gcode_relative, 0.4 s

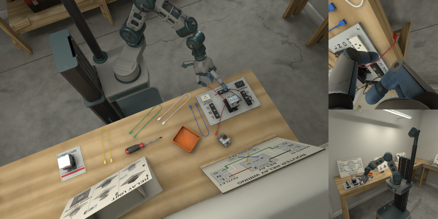R 451 -240 918, 15 -43 -89, 94 34 -1, 33, tips 0 -26 158, -24 0 99, 0 26 157, -126 0 136. Base. Camera 77 -739 1996, 8 38 -92, 93 -37 -7

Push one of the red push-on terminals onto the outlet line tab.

G91 G1 X8.1 Y-21.7 Z-10.7 A1.3 B0.2 C3.2 S33.0
